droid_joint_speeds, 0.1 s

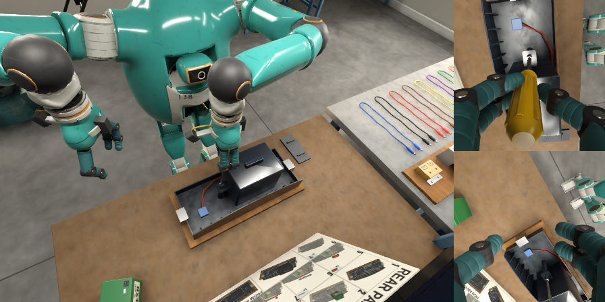R joints 113 91 -83 115 115 -95 -101, 367 -306 308, 0 0 -100, -86 51 0, 55, tips 0 -37 146, 12 35 147, -12 35 147. L joints 108 24 -68 75 -81 98 -116, 453 -65 264, 2 -1 -100, -98 18 -2, 13, tips 0 15 144, 12 -13 145, -12 -17 146. Torso joints 484. Base. Camera 706 -221 742, -47 30 -83, 47 88 6

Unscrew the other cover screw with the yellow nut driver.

[0.00, 0.00, 0.00, 0.00, 0.00, 0.00, 0.01, 0.56, 0.000, 0.000, 0.000, 0.000, 0.000, 0.000, 0.000, 0.000, 0.000, 0.06, 0.00, -0.09, -0.05, 0.08, -0.05, 2.08, 1.00, 0.000, 0.000, 0.000, 0.000, 0.000, 0.000, 0.000, 0.000, 0.000, 0.000, 0.000, 0.000, 0.00]
